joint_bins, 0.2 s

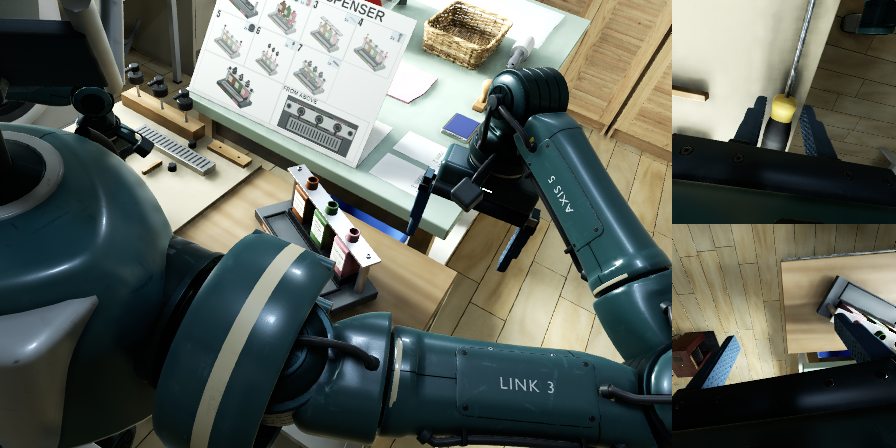R joints 110 76 -89 118 -75 106 -136, 358 -341 1080, 0 0 -100, 1 100 0, 110. L joints 68 58 -86 108 74 -79 131, 420 269 829, 1 0 -100, -99 16 -1, 40. Torso joints 391. Base. Camera -165 -300 1536, 71 16 -69, 37 -91 16

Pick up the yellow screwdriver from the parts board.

128 128 128 128 128 128 128 255 127 127 128 127 127 129 128 93 128 128 128 128
